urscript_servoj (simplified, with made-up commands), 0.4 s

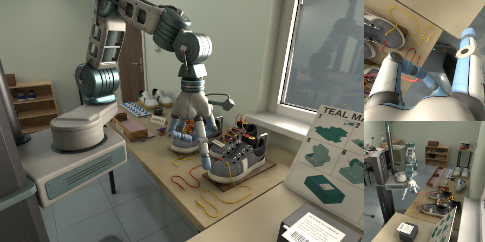R joints -31 119 21 101 -1 58 131, 216 -303 184, 1 1 -100, -78 62 0, 0, tips 0 -7 127, 111 0 149, 0 8 128, -111 0 149. Torso joints 586. Base. Camera -229 -583 456, 77 54 -35, 58 -82 0
servoj([-0.5339, 2.0827, 0.3703, 1.7674, -0.0198, 1.0096, 2.2778])
rq_move(255)
set_thumb([0.000, -0.007, 0.127])
set_index([0.111, 0.000, 0.149])
set_middle([0.000, 0.008, 0.128])
set_ring([-0.111, 0.000, 0.149])
set_torso([0.586])
set_base([0.000, 0.000, 0.0000])

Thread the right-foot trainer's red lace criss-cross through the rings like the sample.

servoj([-0.4886, 2.0986, 0.3704, 1.7362, 0.0024, 1.0385, 2.1982])
set_thumb([0.000, -0.003, 0.124])
set_index([0.106, 0.000, 0.152])
set_middle([0.000, 0.001, 0.122])
set_ring([-0.103, 0.000, 0.154])
